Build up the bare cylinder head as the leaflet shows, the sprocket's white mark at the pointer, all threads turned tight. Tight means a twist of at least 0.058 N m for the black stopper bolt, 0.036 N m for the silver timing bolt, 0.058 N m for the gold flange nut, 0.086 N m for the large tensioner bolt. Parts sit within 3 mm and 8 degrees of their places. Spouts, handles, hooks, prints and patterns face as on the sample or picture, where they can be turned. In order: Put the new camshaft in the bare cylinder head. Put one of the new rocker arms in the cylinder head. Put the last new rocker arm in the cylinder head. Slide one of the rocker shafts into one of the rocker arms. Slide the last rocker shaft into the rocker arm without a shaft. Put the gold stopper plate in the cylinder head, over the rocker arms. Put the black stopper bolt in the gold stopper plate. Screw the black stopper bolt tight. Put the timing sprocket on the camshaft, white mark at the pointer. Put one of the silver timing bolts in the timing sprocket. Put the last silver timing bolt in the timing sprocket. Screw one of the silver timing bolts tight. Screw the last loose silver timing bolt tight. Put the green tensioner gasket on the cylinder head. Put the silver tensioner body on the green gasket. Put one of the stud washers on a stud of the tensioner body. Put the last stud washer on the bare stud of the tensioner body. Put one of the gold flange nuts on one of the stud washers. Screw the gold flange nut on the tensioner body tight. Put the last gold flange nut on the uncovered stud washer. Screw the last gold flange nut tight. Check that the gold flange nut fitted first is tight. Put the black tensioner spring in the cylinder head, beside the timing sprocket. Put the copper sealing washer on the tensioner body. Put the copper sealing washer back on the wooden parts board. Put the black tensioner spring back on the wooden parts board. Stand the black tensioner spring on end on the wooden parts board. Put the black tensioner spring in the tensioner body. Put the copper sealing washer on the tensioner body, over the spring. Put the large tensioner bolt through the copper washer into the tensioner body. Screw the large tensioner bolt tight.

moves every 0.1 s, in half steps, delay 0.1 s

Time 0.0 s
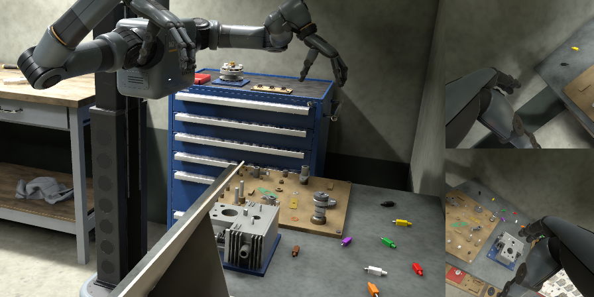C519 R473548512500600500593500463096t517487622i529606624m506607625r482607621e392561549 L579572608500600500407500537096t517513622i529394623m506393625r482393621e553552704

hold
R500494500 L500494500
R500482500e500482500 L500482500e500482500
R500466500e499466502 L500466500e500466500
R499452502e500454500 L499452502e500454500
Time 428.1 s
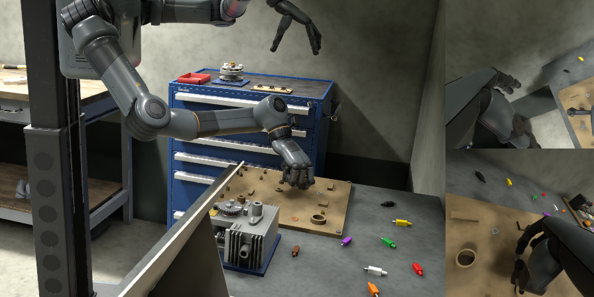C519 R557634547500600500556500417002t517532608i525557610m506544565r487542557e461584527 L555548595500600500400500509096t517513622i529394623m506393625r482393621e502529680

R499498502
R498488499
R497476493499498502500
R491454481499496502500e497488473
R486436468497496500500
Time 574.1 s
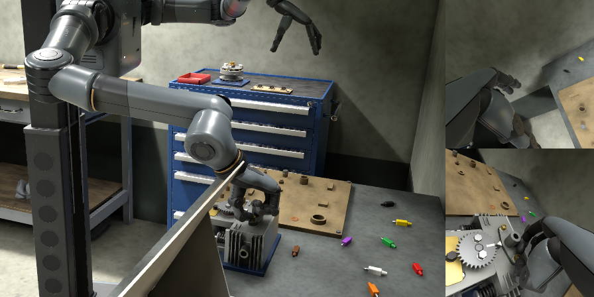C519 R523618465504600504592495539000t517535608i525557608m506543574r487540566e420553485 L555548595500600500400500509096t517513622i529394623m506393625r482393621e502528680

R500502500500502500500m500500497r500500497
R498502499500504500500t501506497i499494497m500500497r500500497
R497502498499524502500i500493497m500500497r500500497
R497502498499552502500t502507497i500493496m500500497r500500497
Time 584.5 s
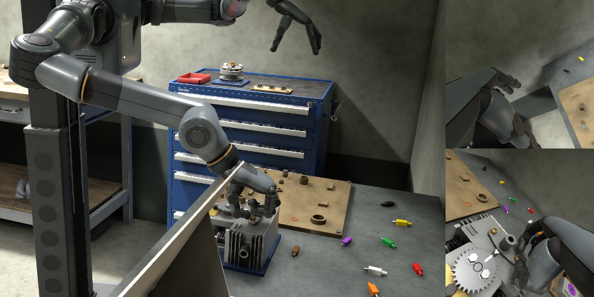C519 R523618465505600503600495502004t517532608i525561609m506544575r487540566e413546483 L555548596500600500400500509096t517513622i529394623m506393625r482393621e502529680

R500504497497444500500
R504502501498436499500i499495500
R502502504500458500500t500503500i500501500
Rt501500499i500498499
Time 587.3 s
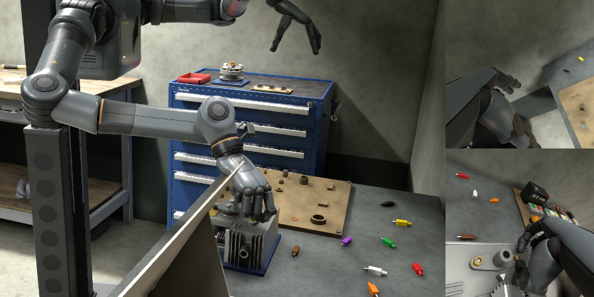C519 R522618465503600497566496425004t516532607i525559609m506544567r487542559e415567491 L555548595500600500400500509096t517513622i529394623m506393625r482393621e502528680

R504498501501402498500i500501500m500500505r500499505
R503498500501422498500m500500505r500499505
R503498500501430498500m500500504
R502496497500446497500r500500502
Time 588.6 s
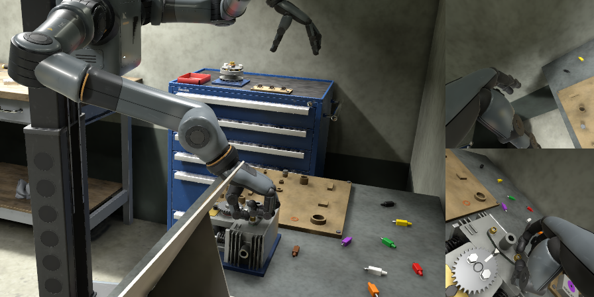C519 R523618465505600502600495499003t517532607i525560609m506544575r487540566e413546483 L555548595500600500400500509096t517513622i529394623m506393625r482393621e502528680

hold
Rt501505501i500495500
R500500500
Rt500504500i499495500
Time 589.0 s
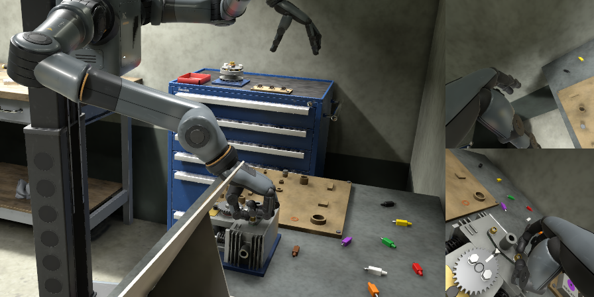C519 R523618465505600502600495498000t517534608i525558609m506544575r487540566e413546483 L555548595500600500400500509096t517513622i529394623m506393625r482393621e502528680

Rt500501499i500497499
Rt501510494i499490493m500500498r500500498
R500502500t503517490i499483488m500500497r500500497
Rt504521487i498481485m500500497
R500502500500502500500t504522487i498479485m500500497r500500497
Rm500500497r500500497
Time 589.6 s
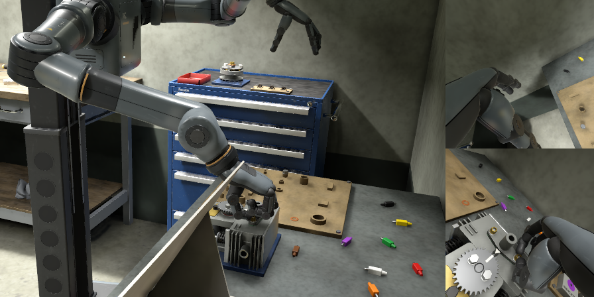C519 R523618465505600502600495498000t517536607i525556609m506544572r487540564e413546483 L555548596500600500400500509096t517513622i529394623m506393625r482393621e502528680

R500502500500502500500m500500497
R500504500500514500500m500500497r500500497e493512503
R498504499502540501500e480540511
R498504499502560501500m500500497r500501497
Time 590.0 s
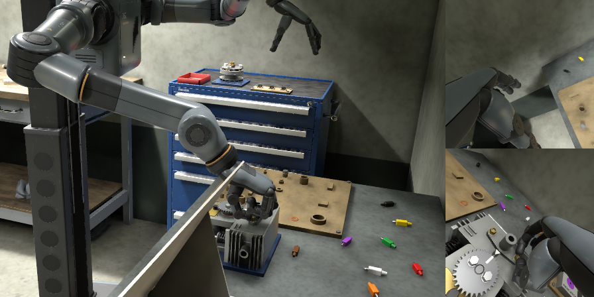C519 R523618465505600502600495493000t517536608i525556610m506544568r487541560e412546483 L555548596500600500400500509096t517513622i529394623m506393625r482393621e502528680

R498504499500572500500
R498504499498572499500i498479484m500500497
R498504499500546497500m500501498r500501499
R500504497500518500500t505516491i499484489
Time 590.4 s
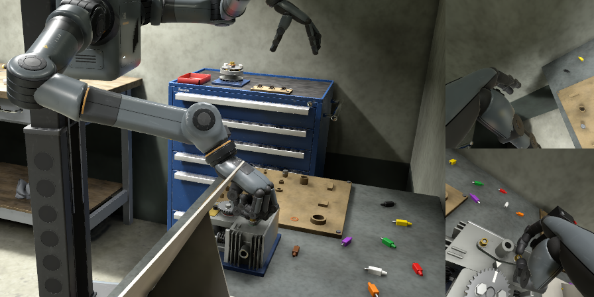C519 R522618465505600499586495449000t515536608i525556610m506544565r487541558e410559487 L555548596500600500400500509096t517513622i529394623m506393625r482393621e502528680

R500504497500506500500t502505498i500495497m500500501
Rt501499500i500501500r500499501
R500502497500500500500t501498500i500502500
Rt501497500i500502500
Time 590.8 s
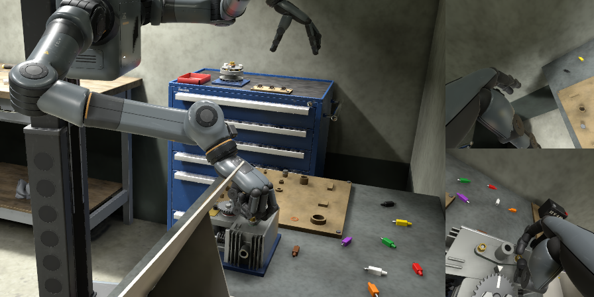C519 R522618465506600499581495441000t515536608i525556610m506544565r487542557e410561488 L555548596500600500400500509096t517513622i529394623m506393625r482393621e502528680

R501498498500496500500t500497500i500503500
R500496500500488500500t500497500i500503500
R502496501500460500500i500503500m500499503r500500502
R502500501500432500500t501500500m500500506r500499505
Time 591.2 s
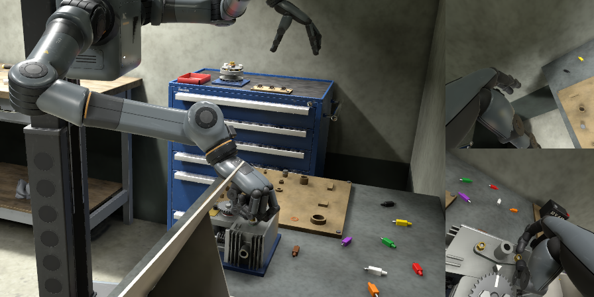C519 R522618465505600499583495445003t515532608i525560610m506544565r487541558e410560488 L555548595500600500400500509096t517513622i529394623m506393625r482393621e502528680

R501500498500426500500t502500500i500500499m500500506r500499506
R501498496500432500500m500500506r500499506e523448485
R501496498501450498500r500500504
R503498502501476498500
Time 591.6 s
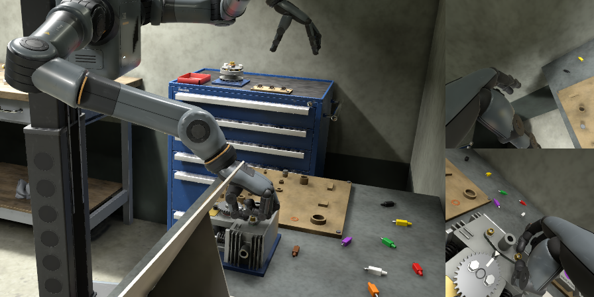C519 R523618465504600501600496491004t517532608i525561609m506543572r487540564e412548484 L555548595500600500400500509096t517513622i529394623m506393625r482393621e502528680

R500498503
hold
hold
R498502499500516500500
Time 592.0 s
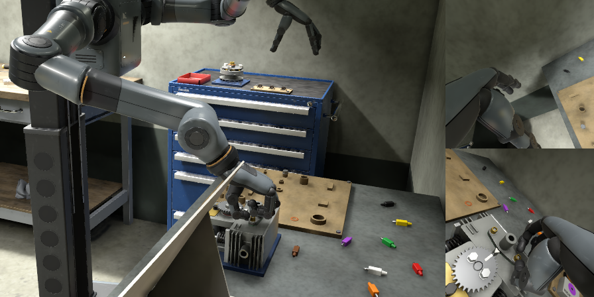C519 R523618465505600503600495502004t517532608i525561609m506543574r487540566e413547483 L555548596500600500400500509096t517513622i529394623m506393625r482393621e502528680

R497502500499538502500
R498502503499554502500
R498500503500558500500
R499500502500544497500
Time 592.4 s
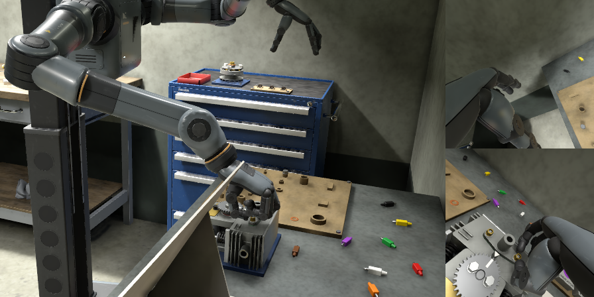C519 R522618465504600501598496479004t517532608i525561609m506543574r487540566e411548484 L555548595500600500400500509096t517513622i529394623m506393625r482393621e502528680

R500500500500520497500
hold
hold
R500500500500500500500t500505500i499495500
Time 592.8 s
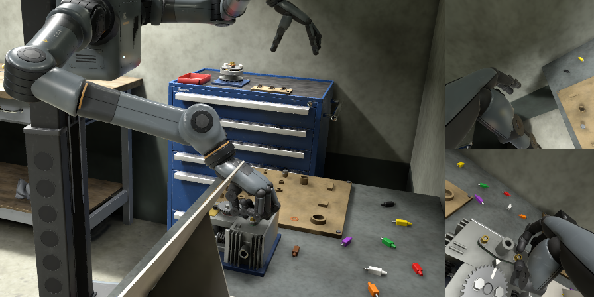C519 R522618465506600500591495460004t517532608i525561609m506543574r487540566e409553485 L555548595500600500400500509096t517513622i529394623m506393625r482393621e502528680

hold
Ri500495500
Rt500499500i500499500
Rt501507496i499492495m500500499r500500499
Rt503516491i499485489m500500497r500500497
Rt504521487i499481485
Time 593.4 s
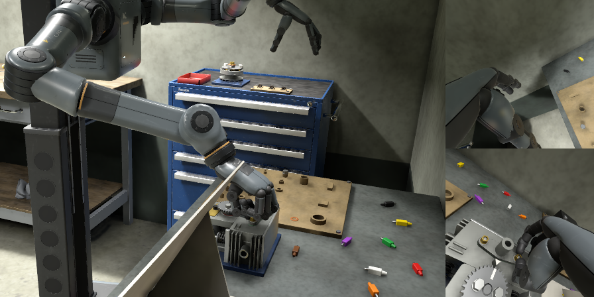C519 R523618465506600500591495460000t517535607i525556609m506543574r487540566e409553485 L555548595500600500400500509096t517513622i529394623m506393625r482393621e502528680

Rt504520488m500500497r500500497
Rt504521487i498479485m500500497r500500497
R500502500500502500500m500500497r500500497
Rm500500497r500500497
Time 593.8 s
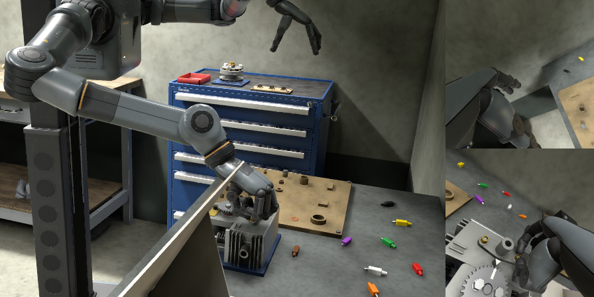C519 R523618465506600500591495460000t517536607i525556609m506543569r487540562e409553485 L555548596500600500400500509096t517513622i529394623m506393625r482393621e502528680

R500502500500502500500
R500504500500522500500m500500497r500501497
R497504500502552501500
R497504500502572501500
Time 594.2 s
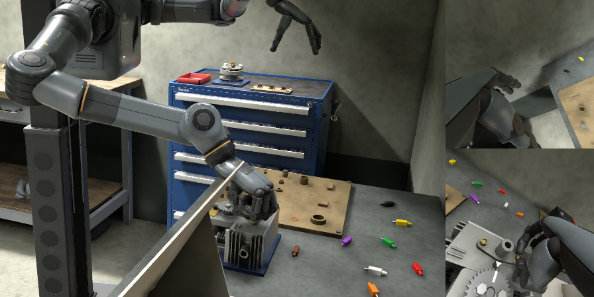C519 R522618465506600499586495449000t516536607i525556610m506544566r487541558e410555486 L555548596500600500400500509096t517513622i529394623m506393625r482393621e502528680

R497504498500578500500m500501498r500501499
R497504498500562500500
R498504496499532502500t508520488i499480485r500501499
Rt504510495i499490494
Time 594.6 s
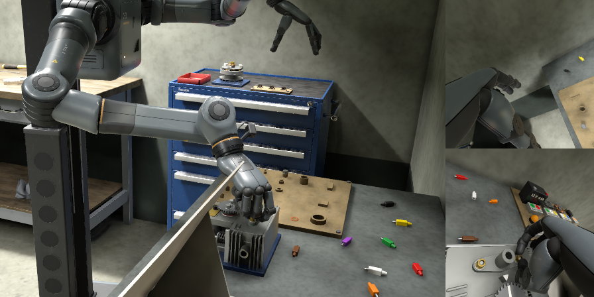C519 R522618466505600497554495416000t512536607i525556610m506544564r487542557e415567491 L555548596500600500400500508096t517513622i529394623m506393625r482393621e502528680

R496504495500504500500t501500500i500501500m500499501r500499501 L498500496
R496502495500502500500t501499500r500499501
Rt501498500i500502500
R498500499500496500500t500497500i500503500 L500498500
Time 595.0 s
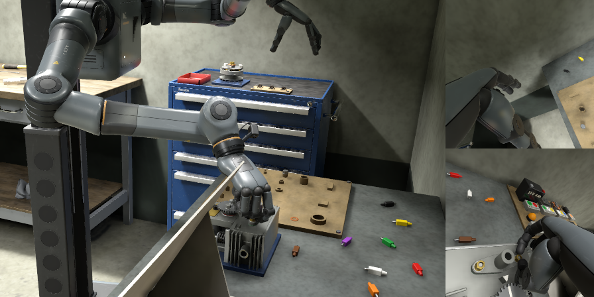C519 R522618465504600497552495415000t513535607i525557610m506544565r487541557e416568491 L555549595500600500400500509096t517513622i529394623m506393625r482393621e502528680

R500498500500494500500t500496500i500504500
R502496501500472500500i500504500m500500501
R502496501500440500500t502499500i500502500m500500505r500499504e469454478
R500498500500416500500t503500500m500500506r500499505
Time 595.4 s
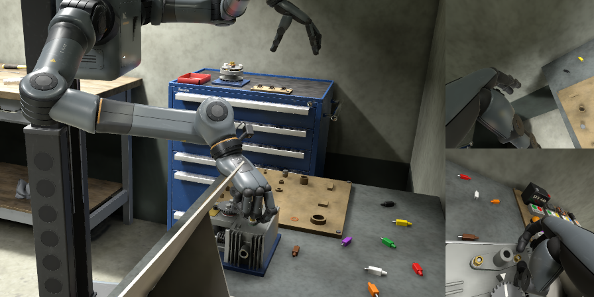C519 R522618465504600498565495424004t513532607i525561610m506543565r487541557e414566490 L555548595500600500400500509096t517513622i529394623m506393625r482393621e502528680

R500500500501410498500t503500500m500500506r500499506
R503500500501416498500i500499499m500500505r500500505
R503498500500426500500r500500504
R504496498500434500500m500501502
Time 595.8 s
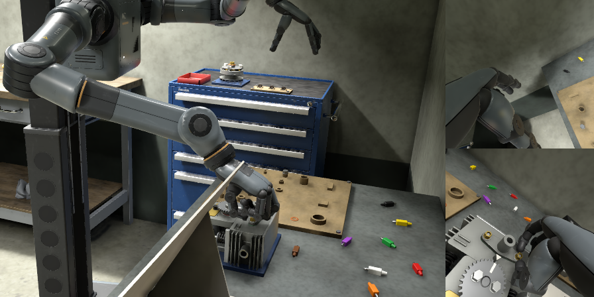C519 R522619465505600501597496476004t516531607i525561609m506543573r487540565e410551485 L555548595500600500400500509096t517513622i529394623m506393625r482393621e502528680

R503496500501456498500
Rm500500501
Rt501501500
hold
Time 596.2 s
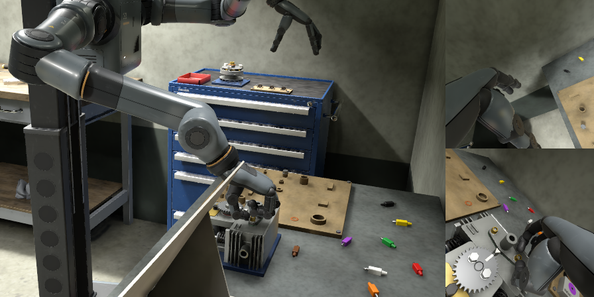C519 R523618465505600502600495502004t517531607i525561609m506544575r487540566e414544483 L555548595500600500400500509096t517513622i529394623m506393625r482393621e502528680

R500500500500502500500
R500500500500522500500e488516504
R497500500499548502500e474536509
R496502502500566500500
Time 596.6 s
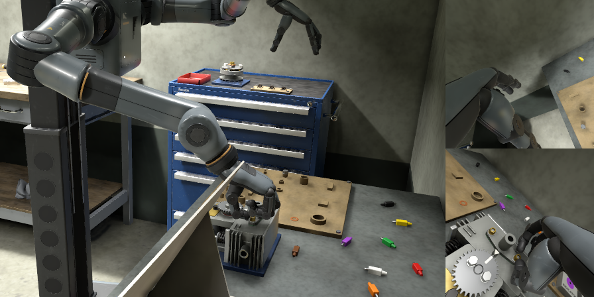C519 R523618465505600502599496491003t517532607i525561609m506544575r487540566e413545483 L555548595500600500400500509096t517513622i529394623m506393625r482393621e502528680

R499500502500574497500
R500500500500560497500
R502500501498532499500
hold
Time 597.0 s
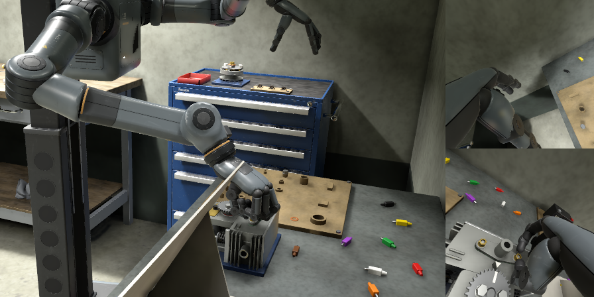C519 R522618465506600499585495448003t517532607i525561609m506544575r487540566e409557487 L555548596500600500400500509096t517513622i529394623m506393625r482393621e502529680

hold
R498500499500500500500t500504500i500495500
hold
Rt500504500i500495500
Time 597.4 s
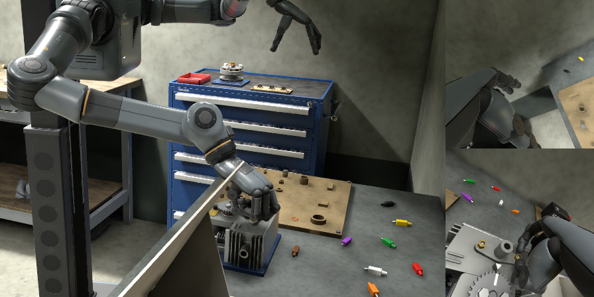C519 R522618465506600499584495447000t517534607i525558609m506544575r487540566e410558487 L555548595500600500400500509096t517513622i529394623m506393625r482393621e502529680

Rt500498500
Rt501502498i500497498m500500499
Rm500500498r500500499
R499502502t501504499i500496498r500500498
Rt501505499m500500498
R499502502500502500500i500495498m500500498r500500498
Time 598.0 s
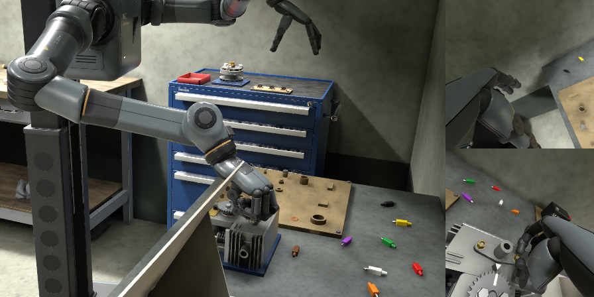C519 R522618465506600499584495447000t517535607i525556609m506544573r487540565e410558487 L555548595500600500400500509096t517513622i529394623m506393625r482393621e502529680

Rt501505498i500494497m500500498
R499502502502522501500t501506497m500500498r500501498
R497504500502556501500i500493496
R497504500500580500500t501507497i499492496
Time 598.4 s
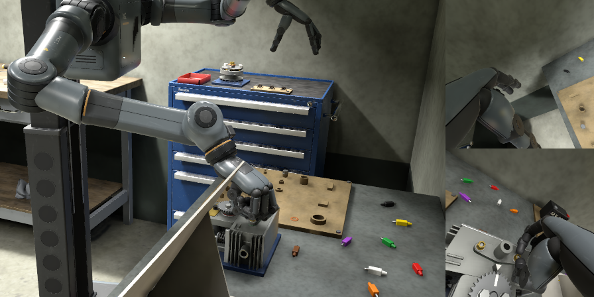C519 R522618465505600499581495441000t517535607i525556609m506544571r487541563e410560488 L555548595500600500400500509096t517513622i529394623m506393625r482393621e502529680

R497502500500590500500
R500502500499574502500t503509497i499491495m500500499r500500499e554538524
R500504500499538502500
R500504500500512500500t502505498i499496498
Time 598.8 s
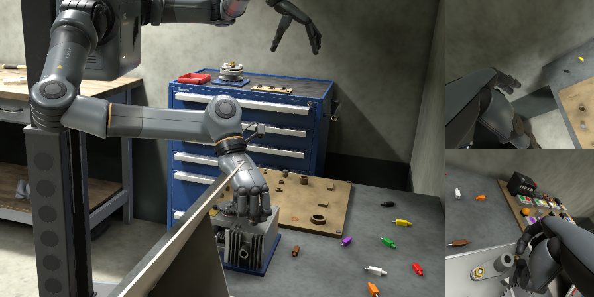C519 R522618465504600496536495407000t515535608i525555609m506544570r487541562e419571493 L555548596500600500400500509096t517513622i529394623m506393625r482393621e502528680

Rt501500500i500501501m500500501r500500501
Rt500499500i500502500
R500502500t500498500i500503500
R500500500500498500500t500497500i500503500
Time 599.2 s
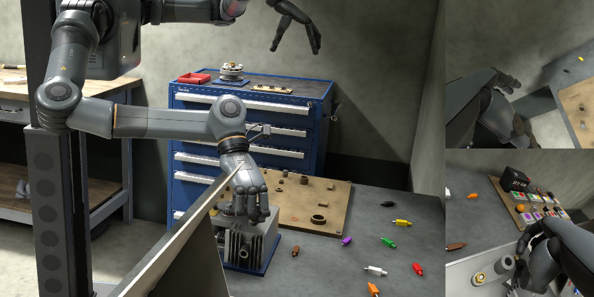C519 R521618465504600496531495405000t515534608i525556609m506544570r487541562e421571493 L555548596500600500400500509096t517513622i529394623m506393625r482393621e502528680

R501496498500496500500t500497500i500503500
R501496498500472500500
R503498500500428500500t501500500i500502500m500500501r500500501
R500500500500398500500m500500503r500499502
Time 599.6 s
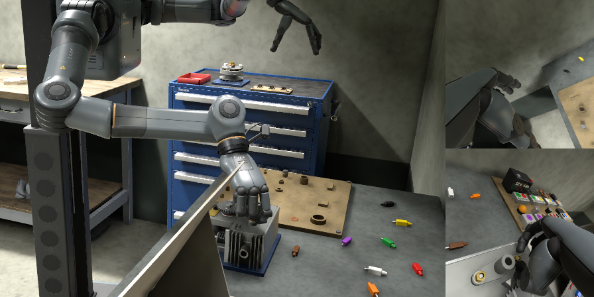C519 R522618465504600497539495408004t515531608i525560609m506544570r487541562e419570493 L555548596500600500400500509096t517513622i529394623m506393625r482393621e502528680

R500498500500388500500t502501500r500499503e452414464
R502498501501398498500m500500503
R503498500500416497500r500500502
R503498500500430497500
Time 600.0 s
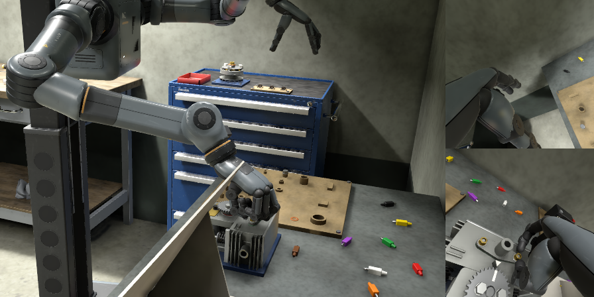C519 R522618465504600500591496459004t517532608i525561609m506544574r487540565e410554486 L555548595500600500400500509096t517513622i529394623m506393625r482393621e502528680

R504496498501440498500
R501496498501462498500
R500496500
hold
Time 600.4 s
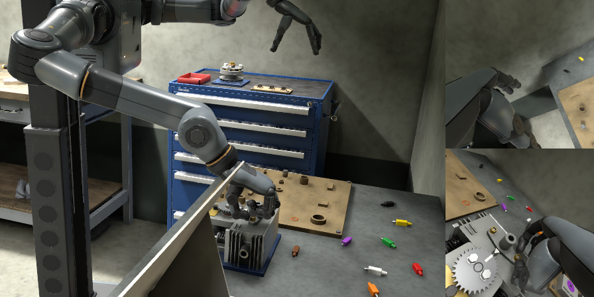C519 R523618465505600502600495501003t517532608i525561609m506544575r487540566e414544483 L555548596500600500400500509096t517513622i529394623m506393625r482393621e502528680

hold
R500502500499528502500e487524505
R499502502500556503500e475544512
R498502503500570500500
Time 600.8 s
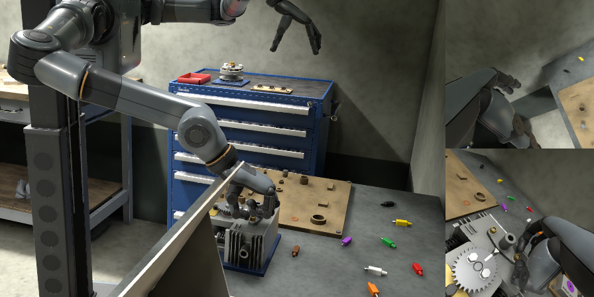C519 R523618465504600501600496495003t517532608i525561609m506544575r487540566e413546483 L555548596500600500400500509096t517513622i529394623m506393625r482393621e502528680

R499500502500576497500
R500500500500562497500
R500500500498530499500
hold
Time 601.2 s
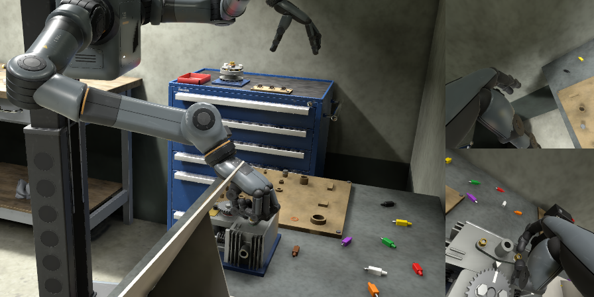C519 R522618465505600499585495447003t517532608i525561609m506544575r487540566e410558487 L555548595500600500400500509096t517513622i529394623m506393625r482393621e502528680

R500500500i500499500
R500500500t500505500i499495500
hold
Ri499495500
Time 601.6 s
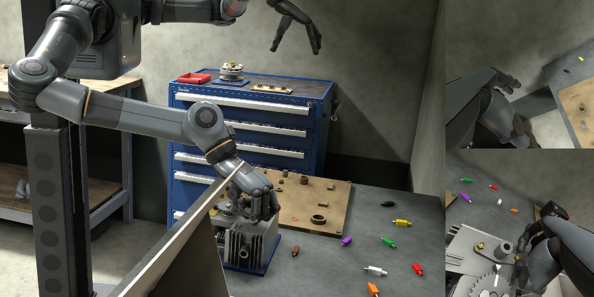C519 R522618465505600499583495445002t517533608i525559609m506544575r487540566e410559488 L555548595500600500400500509096t517513622i529394623m506393625r482393621e502528680

Rt500498500i499495500
R500502500t501504497i500495497
Rt502513492i499488491m500500497r500500497
Rt504520489i499483487
